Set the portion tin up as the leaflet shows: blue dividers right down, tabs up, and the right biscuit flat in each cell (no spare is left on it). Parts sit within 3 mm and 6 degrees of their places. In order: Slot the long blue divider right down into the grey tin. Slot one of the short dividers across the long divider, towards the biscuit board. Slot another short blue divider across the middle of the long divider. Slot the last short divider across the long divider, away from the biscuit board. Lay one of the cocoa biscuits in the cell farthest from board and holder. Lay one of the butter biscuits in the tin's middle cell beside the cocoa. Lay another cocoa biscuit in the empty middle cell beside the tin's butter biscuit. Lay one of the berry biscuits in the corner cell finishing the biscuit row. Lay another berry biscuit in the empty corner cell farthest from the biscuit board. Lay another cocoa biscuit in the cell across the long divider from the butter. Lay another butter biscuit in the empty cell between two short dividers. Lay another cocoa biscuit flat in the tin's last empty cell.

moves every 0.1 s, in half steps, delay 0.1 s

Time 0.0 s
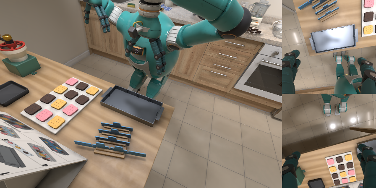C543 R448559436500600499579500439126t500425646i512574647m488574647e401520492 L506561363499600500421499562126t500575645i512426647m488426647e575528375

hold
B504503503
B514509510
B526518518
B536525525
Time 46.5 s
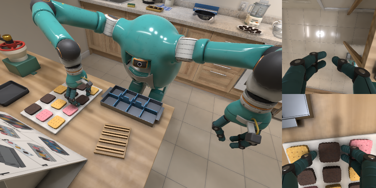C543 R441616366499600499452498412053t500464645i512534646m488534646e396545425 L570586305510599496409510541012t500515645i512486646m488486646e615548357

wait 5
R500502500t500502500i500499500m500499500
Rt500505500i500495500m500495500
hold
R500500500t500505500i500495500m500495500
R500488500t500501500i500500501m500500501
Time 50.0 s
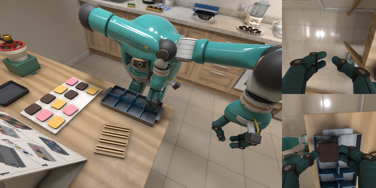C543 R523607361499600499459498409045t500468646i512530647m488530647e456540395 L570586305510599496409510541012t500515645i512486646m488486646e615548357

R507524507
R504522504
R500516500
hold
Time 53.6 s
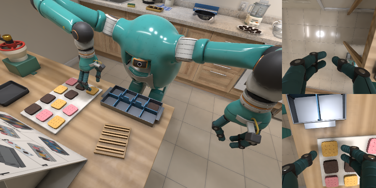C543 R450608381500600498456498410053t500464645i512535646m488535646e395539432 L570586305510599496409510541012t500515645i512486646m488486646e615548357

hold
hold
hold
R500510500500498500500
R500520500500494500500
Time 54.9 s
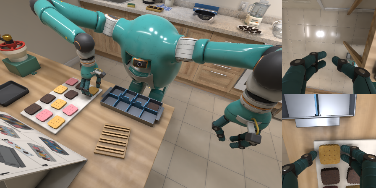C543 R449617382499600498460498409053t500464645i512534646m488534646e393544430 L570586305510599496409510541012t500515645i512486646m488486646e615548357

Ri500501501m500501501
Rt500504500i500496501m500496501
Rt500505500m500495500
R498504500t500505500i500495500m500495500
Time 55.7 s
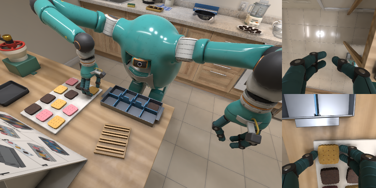C543 R449616381499600498460498408048t500466646i512530647m488531646e394544430 L570586305510599496409510541012t500515645i512486646m488486646e615548357

R520452496500486500500t500508499i500497499m500495500
R541448492500470498500t500511498i500494498m500492499
R563460488502454500500m500493499e535478463
R577476485500444500500i500492498m500492499e547484447
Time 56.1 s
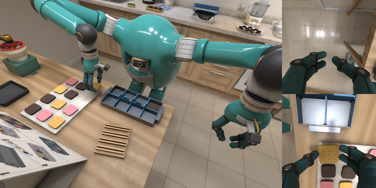C543 R455607381500600498474498403045t500468646i512530647m488530646e396540429 L570586305510599496409510541012t500515645i512486646m488486646e615548357

R585488482500440500500e551494441
R585496482500440498500e553502441
R585498484500440498500
R585500484500438498500
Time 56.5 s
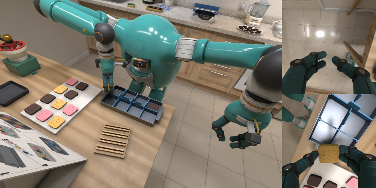C543 R473605377501600499518499402045t500468646i512530646m488530647e407538417 L570586305510599496409510541012t500515645i512486646m488486646e615548357

R587500484500438500500
R587500484500440500500
R587500484498440498500
R585500484498440498500e569508462
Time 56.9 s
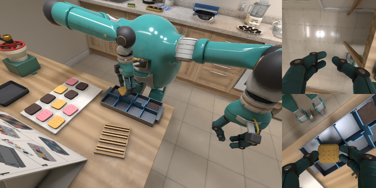C543 R492605374501600500560499420045t500468646i512530646m488530647e420541405 L570586305510599496409510541012t500515645i512486646m488486646e615548357

R581502485500442498500e571508465
R573504485500446498500
R547512490500456498500
R522518496498470500500
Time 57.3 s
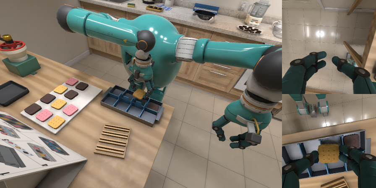C543 R508605371502600500587498451045t500468646i512530646m488530647e435543397 L570586305510599496409510541012t500515645i512486646m488486646e615547357

R506514499498486500500
R500506500
hold
hold
R498510500
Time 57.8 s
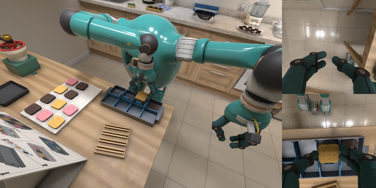C543 R510608370502600499591498459045t500468646i512530646m488530647e438546395 L570586305510599496409510541012t500515645i512486646m488486646e615547357

R498518498
R500522498
R500520500
R500514502
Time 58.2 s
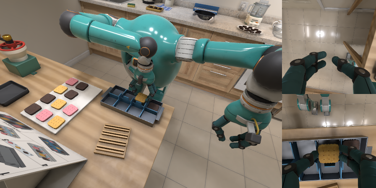C543 R509611370502600500591498459045t500468646i512530646m488530647e437548395 L570586305510599496409510541012t500515645i512486646m488486646e615547357

hold
R500500500
hold
Rt500492500i500506500m500506500
Rt500491501i500507501m500507501
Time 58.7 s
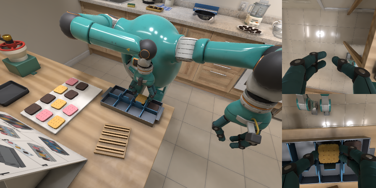C543 R509612370502600499591498459045t500468646i512530646m488530647e437548395 L570586305510599496409510541012t500515645i512486646m488486646e615547357

Rt500490501i500507501m500507501
Rt500493500i500506500m500506500
Rt500499499
hold
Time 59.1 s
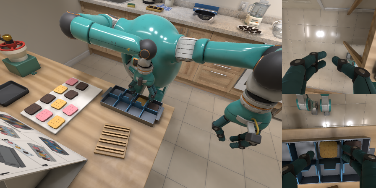C543 R509612370502600499591498459064t500457646i512538647m488538647e437548395 L570586305510599496409510541012t500515645i512486646m488486646e615547357

hold
Rt500501500
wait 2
R500484500t500501500i500499500m500499500
R496468500500502500500t500505499i500496499m500496499
R476460506500514500500t500503500i500497500m500497500e478468518
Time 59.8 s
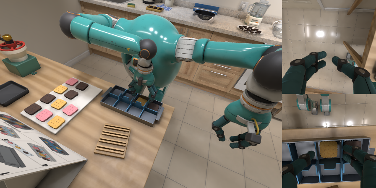C543 R509611370502600500591498459063t500459646i512539647m488539647e437548395 L570586305510599496409510541012t500515645i512486646m488486646e615548357

R449464513500528500500t500502500i500498500m500498500e454470526
R419478519500544500500t500506500i500495500m500495500e429478537
R400494523500556500500t500502500i500499500m500499500e412488546
R392502526502560500500t500505500i500496500m500496500e407490557
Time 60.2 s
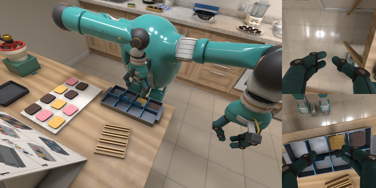C543 R499604373502600499582498442055t500464645i512536647m488536647e428542400 L570586305510599496409510541012t500515645i512486646m488486646e615548357

R392502528502560500500t500498500i500501500m500501500
R392502528502560502500i500501500
R392502526500562502500
R390502526500562502500
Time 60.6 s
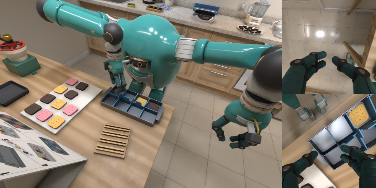C543 R476605378502600498548498413052t500465645i512534646m488534647e409541414 L570586305510599496409510541012t500515645i512486646m488486646e615548357

R390502526502560500500e433500584
R392502528502560500500e442500588
R394504528502560502500e450502587
R402506523500556502500e459506580
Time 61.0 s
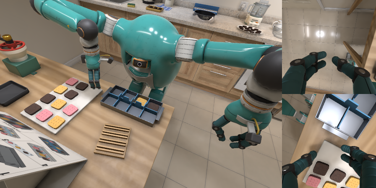C543 R453605384501600498505498400054t500464645i512535646m488535647e394541432 L570586305510599496409510541012t500515645i512486646m488486646e615548357

R415508520500550502500
R445516513500538502500
R474522506502526502500
R494516501502514500500
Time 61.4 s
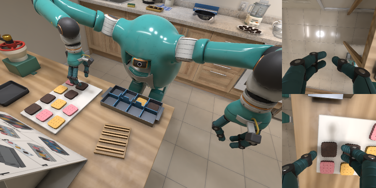C543 R435607388500600498468498405054t500464645i512535646m488535647e387543447 L570586305510599496409510541012t500515645i512486646m488486646e615548357

hold
R500500500
hold
R500502500
R500510500498498502500
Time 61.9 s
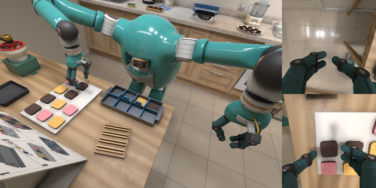C543 R434609388500600499462499407054t500464645i512535646m488535647e386544447 L570586305510599496409510541012t500515645i512486646m488486646e615548357

R500520502498496502500
R500526502
R500528502500498500500
R500526500
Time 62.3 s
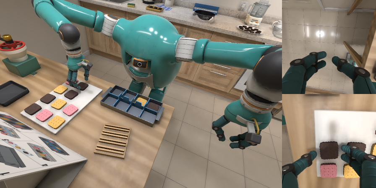C543 R434613389499600498464498407054t500464645i512535646m488535647e386545446 L570586305510599496409510541012t500515645i512486646m488486646e615548357

R500520500
R500512500
hold
hold
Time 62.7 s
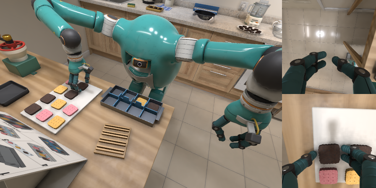C543 R434617389499600498465497407054t500464645i512535646m488535646e385547446 L570586305510599496409510541012t500515645i512486646m488486646e615548357

Rt500505500i500495500m500495500
hold
Rt500505500
Rt500499500i500495500m500495500
R500504500t500499500m500495500
Ri500495500
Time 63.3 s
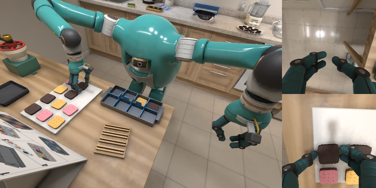C543 R434617389499600497465497407049t500465646i512531646m488531646e385547446 L570586305510599496409510541012t500515645i512486646m488486646e615548357

Ri500495500m500495500
Ri500501500m500499500
Rt500504500i500499500m500498500
Rt500508499i500496499m500496499
Rt500510498i500494499m500494499
Ri500493499m500493499
Rt500510498m500493499
hold
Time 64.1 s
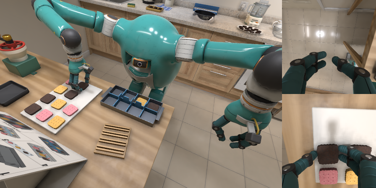C543 R434617389499600497465497407046t500465645i512528646m488529646e385547446 L570586305510599496409510541012t500515645i512486646m488486646e615548357

R500496500
R500480500
R510460497500492500500
R528448493500480500500e515472487
R551454489502464500500e523472466
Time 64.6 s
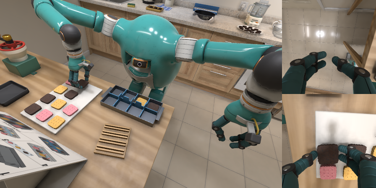C543 R435611388499600497468497405046t500466645i512528646m488529646e386546446 L570586305510599496409510541012t500515645i512486646m488486646e615548357

R571468485502450500500e529480447
R581482483500442500500e534488437
R587490482500442498500
R589498484500442498500
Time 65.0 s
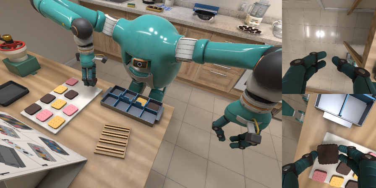C543 R451605385500600498505498400046t500466645i512528646m488529646e392541436 L570586305510599496409510541012t500515645i512486646m488486646e615548357

R587502484500440498500
R587500482500440498500
R587500482500442500500e558498434
R587500482500442500500e563498438
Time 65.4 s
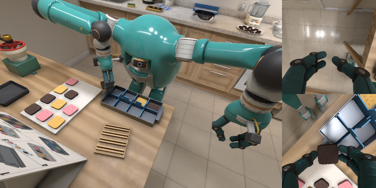C543 R470605382501600499547498412046t500466645i512528646m488529646e402541420 L570586305510599496409510541012t500515645i512486646m488486646e615548357

R587500482500440498500e563504442
R585502484500442498500
R581502485498444498500
R563508488498452498500
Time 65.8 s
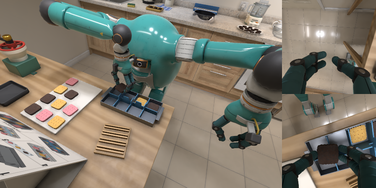C543 R488605378502600499580498440046t500466645i512528646m488529646e416542407 L570586305510599496409510541012t500515645i512486646m488486646e615548357

R533516493500466498500
R510518497500480500500
R502510500
hold
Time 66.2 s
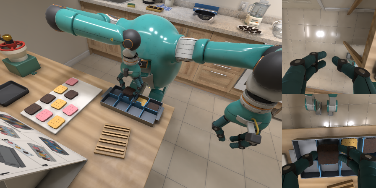C543 R495608377502600499592498460046t500466645i512528646m488529646e423545402 L570586305510599496409510541012t500515645i512486646m488486646e615548357

hold
hold
R500508498500500498500
R500518496498500498500
R500522496
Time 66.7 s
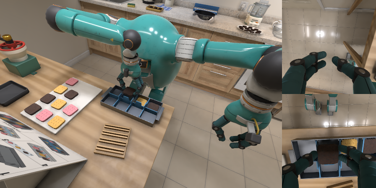C543 R495608377503600499591497460046t500466645i512528646m488529646e423546401 L570586305510599496409510541012t500515645i512486646m488486646e615548357

R502520498
R500512500
R500504502
hold
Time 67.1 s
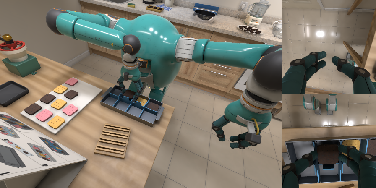C543 R495612376503600498591497460046t500466645i512528646m488529646e422548401 L570586305510599496409510541012t500515645i512486646m488486646e615548357

R500500500
Rt500492500i500506500m500506500
Ri500507501m500507501
Rt500490501i500507501m500507501
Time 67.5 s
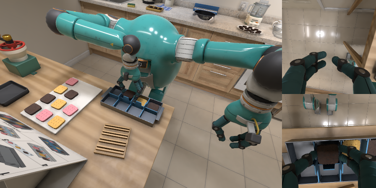C543 R495612376503600498591497460051t500463645i512531647m488531647e422548401 L570586305510599496409510541012t500515645i512486646m488486646e615548357

Rt500495500i500506500m500506500
Rt500499500i500504500
Rt500503499i500504499m500503499
Rt500503500
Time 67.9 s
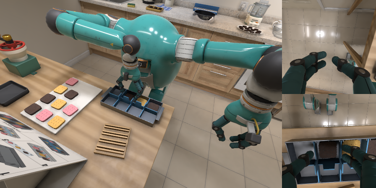C543 R495612376503600498591497460064t500457646i512538647m488538647e422548401 L570586305510599496409510541012t500515645i512486646m488486646e615548357

hold
Rm500501500
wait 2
R500486500t500501500i500499500m500499500e502486504
R498470498500504500500t500505500i500497500m500496500
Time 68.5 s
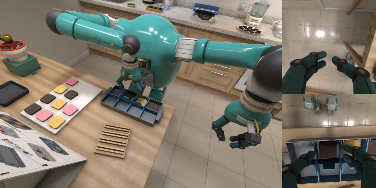C543 R495612376503600498591497460063t500460646i512540646m488539646e422548401 L570586305510599496409510541012t500515645i512486646m488486646e615548357

R483460492500514500500t500503500m500497500
R464462485500526500500t500502500
R444476477502540500500t500506499i500495500m500495500
R429494470502552500500t500502500i500499500m500499500
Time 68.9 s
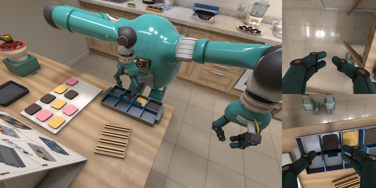C543 R490604374503600498585497448057t500463646i512537646m488536647e420544404 L570586305510599496409510541012t500515645i512486646m488486646e615548357

R421502467500558500500t500505500i500496500m500496500
R421502467500558502500t500498500i500500501m500501500e463492532
R421502467500558502500i500500501
R423500467500558502500i500501500
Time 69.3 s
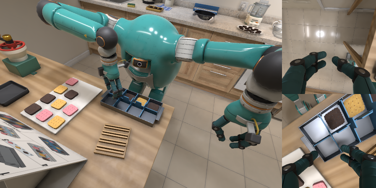C543 R473604367502600498556497417051t500466645i512535647m488534647e411543410 L570586305510599496409510541012t500515645i512486646m488486646e615548357

R421502467500556500500
R421502467500556500500
R421502467500558502500
R421502467502558502500e485500515
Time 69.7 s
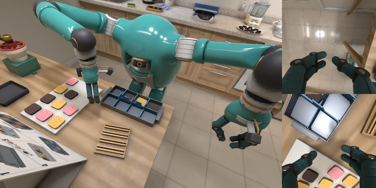C543 R456605360501600498517498401054t500464645i512535647m488535647e405544416 L570586305510599496409510541012t500515645i512486646m488486646e615548357

R420504465500558502500e487498515
R423502467500556502500
R429504470500554502500
R439510473500552500500
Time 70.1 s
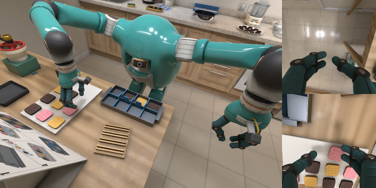C543 R439605353500600499474499403054t500464645i512535647m488535647e402545418 L570586305510599496409510541012t500515645i512486646m488486646e615548357

R462518483500540500500
R483522493500526502500
R496514498498512502500
hold
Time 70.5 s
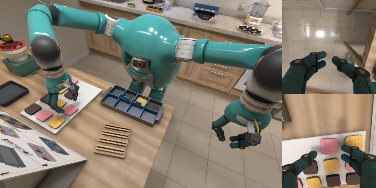C543 R432609350499600499450499414054t500464645i512535647m488535647e401547418 L570586305510599496409510541012t500515645i512486646m488486646e615548357

R500500500500500500500
hold
hold
R504510500
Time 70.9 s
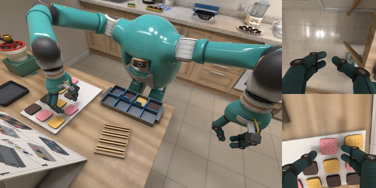C543 R432609350499600499449499414054t500464645i512535647m488535647e401547418 L570586305510599496409510541012t500515645i512486646m488486646e615548357

R506520501498502500500
R506528501
R502528500e500508496
R500526498e502504496
